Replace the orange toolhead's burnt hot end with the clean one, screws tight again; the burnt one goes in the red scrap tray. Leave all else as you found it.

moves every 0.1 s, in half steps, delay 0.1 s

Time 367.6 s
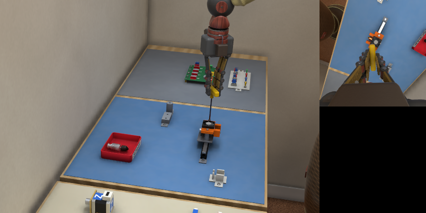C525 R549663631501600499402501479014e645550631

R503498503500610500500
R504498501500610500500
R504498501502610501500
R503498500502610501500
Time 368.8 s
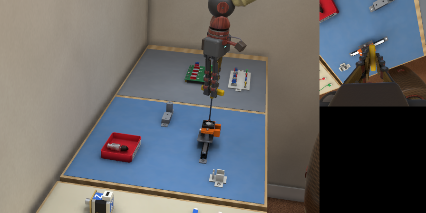C525 R549664631500600500562500578014e645550630

R504498501502610501500
R504498501502610501500
R503498503502610501500
R503498503500610500500
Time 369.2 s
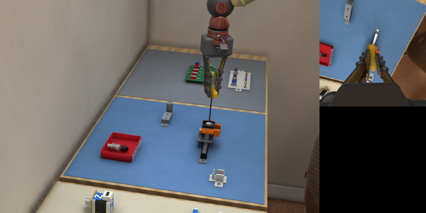C525 R549664631501600501600499508014e645550630

R503498503500610500500
R502498501500602500500
R503498500502564501500
R503498500502524501500
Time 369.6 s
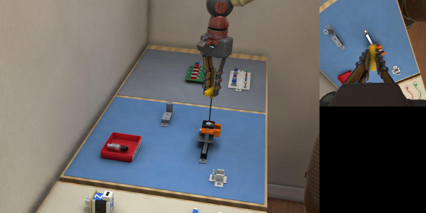C525 R549664631501600500576499434014e644550630

hold
R502498501500500500500
hold
hold
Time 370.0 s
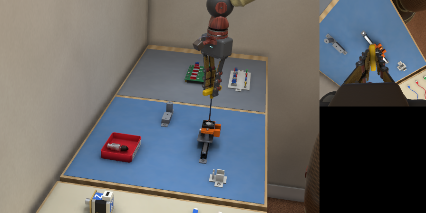C525 R549664631501600500568499427014e644550630

R504494501
R504488501499492502500
R504486501500450500500
R502488501500406500500
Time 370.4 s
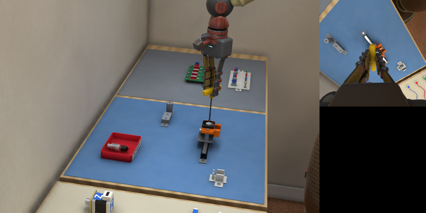C525 R549663631501600500570499428014e645550630

R503494500500386500500
R502496501500382500500
R504496501500380500500
R504496501500380500500
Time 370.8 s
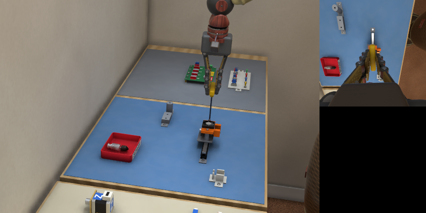C525 R549662631501600501600499498014e645550630

R504496501500380500500
R502498501500382500500
R502498501500382500500
R502496501500380500500
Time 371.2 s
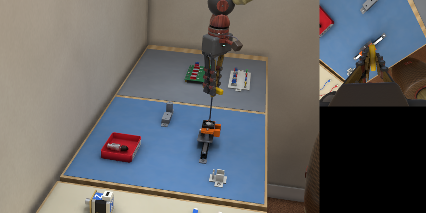C525 R549662631500600501565499576014e646550630

R503496503500380500500
R504496501500380500500
R503496500500380500500
R503496500500380500500
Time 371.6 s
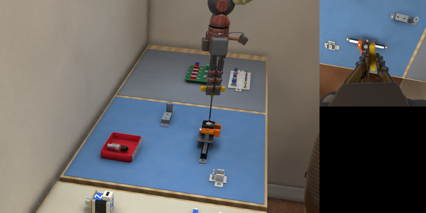C525 R549662631500600500482500598014e646550630

R502496501500380500500
R503498503500382500500
R503496503500382500500
R503496500500380500500
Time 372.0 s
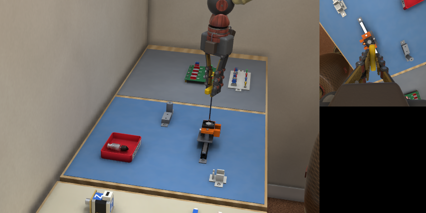C525 R549662631500600499412501548014e646550630

R503496500500380500500
R503498500500380500500
R504498501500380500500
R503496503500380500500
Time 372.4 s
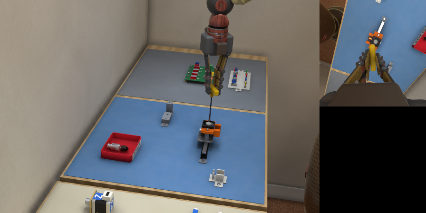C525 R549662631501600499408501462014e645550630

R502496501500380500500
R503496500500390500500
R503498500500430500500
R504496501499474502500
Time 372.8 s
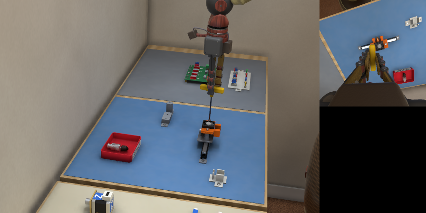C525 R549662631502600500469501405014e645550630

R503496503
hold
R503496500500500500500
R503496500
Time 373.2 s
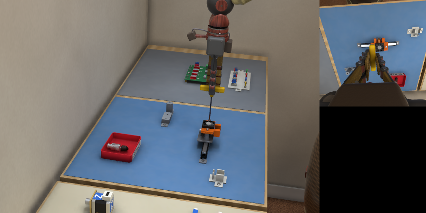C525 R549662631501600500480500402014e645550630

hold
R503498503
R504500501
R503504500
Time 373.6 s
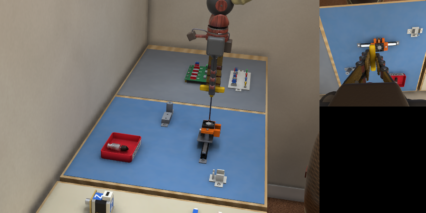C525 R549662631501600500480500402014e645550630

R503506500500508500500
R502504501500548500500
R502500501500594500500
R503498500500616500500
